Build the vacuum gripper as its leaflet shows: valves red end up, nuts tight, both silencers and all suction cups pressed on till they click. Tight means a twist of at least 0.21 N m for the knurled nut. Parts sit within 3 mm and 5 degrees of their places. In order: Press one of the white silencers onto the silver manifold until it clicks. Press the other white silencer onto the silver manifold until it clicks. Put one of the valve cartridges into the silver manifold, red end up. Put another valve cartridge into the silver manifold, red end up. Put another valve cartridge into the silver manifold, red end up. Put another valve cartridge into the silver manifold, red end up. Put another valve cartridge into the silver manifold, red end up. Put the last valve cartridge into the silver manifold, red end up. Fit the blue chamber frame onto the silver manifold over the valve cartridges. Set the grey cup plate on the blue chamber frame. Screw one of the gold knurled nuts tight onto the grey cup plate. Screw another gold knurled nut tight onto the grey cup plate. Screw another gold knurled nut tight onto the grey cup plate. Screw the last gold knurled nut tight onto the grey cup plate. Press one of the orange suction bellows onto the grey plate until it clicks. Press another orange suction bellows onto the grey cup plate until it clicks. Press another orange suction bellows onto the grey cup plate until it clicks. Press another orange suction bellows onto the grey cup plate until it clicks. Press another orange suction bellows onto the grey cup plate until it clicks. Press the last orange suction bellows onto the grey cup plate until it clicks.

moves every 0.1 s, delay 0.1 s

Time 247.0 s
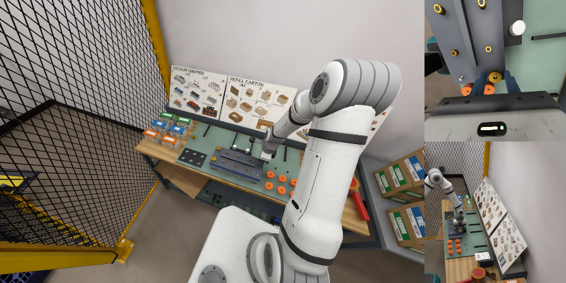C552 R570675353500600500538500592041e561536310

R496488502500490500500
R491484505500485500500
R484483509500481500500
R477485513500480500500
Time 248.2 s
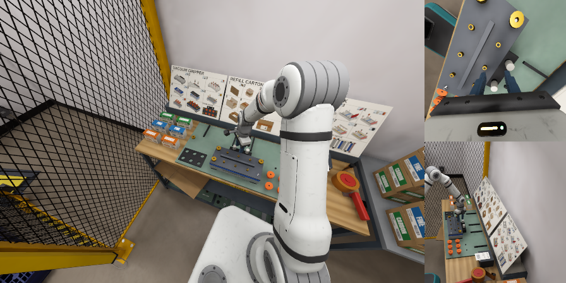C552 R537667372501600499470501595041e543538313

R458504524500480500500
R457503524501480501500
R458503524500480501500
R458503524500480501500
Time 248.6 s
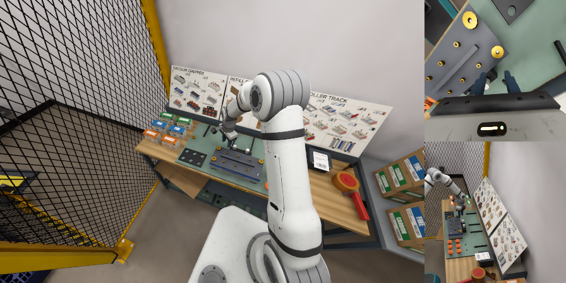C552 R520668382501600499444501583041e534544319

R458504524500480500500
R458504524501480500500
R457504525501480501500
R455504526500480501500
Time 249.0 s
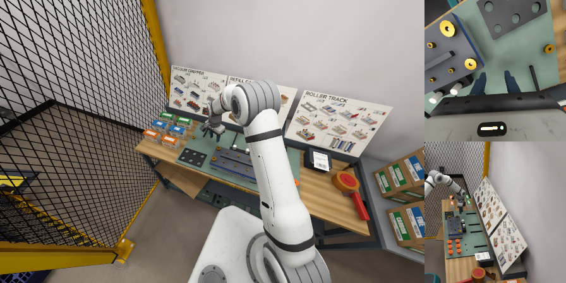C552 R503669392501600499423501564041e525553324

R455505526500480501500
R454508526500480500500
R458510524500480500500
R462514521501480501500
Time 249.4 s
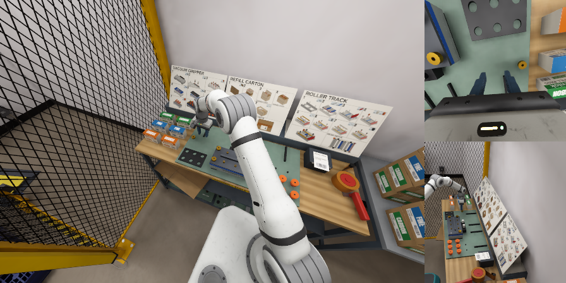C552 R484671403501600499408501539041e515567329

R469517518501480501500
R475520514501480501500
R481522511500481500500
R488523507500482500500
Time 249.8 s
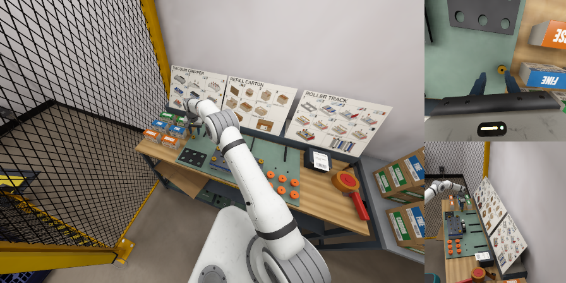C552 R471678410501600499401501512041e508585334

R494520504500485500500
R497515502501490501500
R499508500501495501500
R500503500
